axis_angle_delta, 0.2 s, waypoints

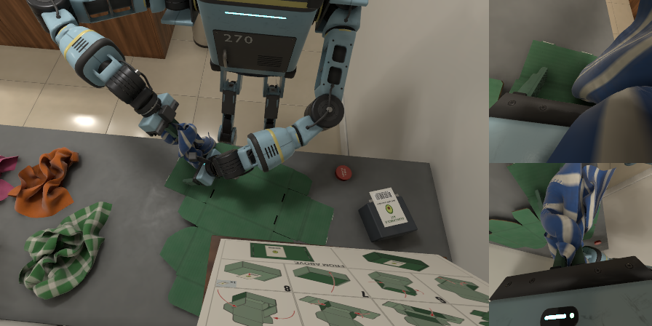R 445 -174 193, 14 56 -81, -97 25 1, 6. L 471 -164 18, -17 -66 -73, -97 25 0, 84. Base. Camera 858 29 896, -44 -2 -90, -10 99 3

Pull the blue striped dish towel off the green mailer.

right position: 0.2 -0.1 -0.1; rotation: 0.46 0.88 -0.09 0.2; gripper: 0.6
left position: 0.0 0.1 -2.2; rotation: 1.00 -0.09 0.00 1.8
base: 0.0 0.0 0.0
